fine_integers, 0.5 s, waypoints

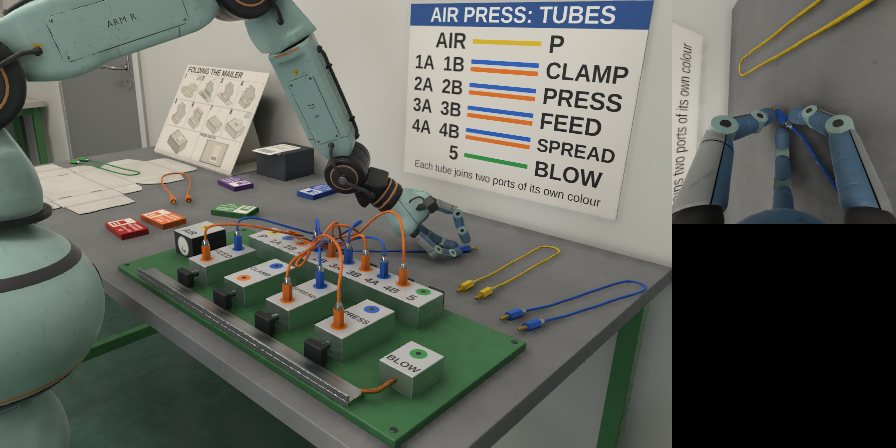R 576 -408 3, 45 -66 -60, -35 49 -80, 18, tips 0 -20 147, 15 6 145, -14 5 145. Base. Camera -382 -778 406, 78 52 -34, 55 -83 0
57597,-40815,330,-7819,24745,-12442,1846,0,-1992,14693,1537,556,14484,-1448,535,14474,0,0,0

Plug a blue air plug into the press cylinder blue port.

57701,-40978,-165,-7840,24772,-12387,0,0,-1692,14643,264,524,14173,-315,383,14161,-10,-14,-4
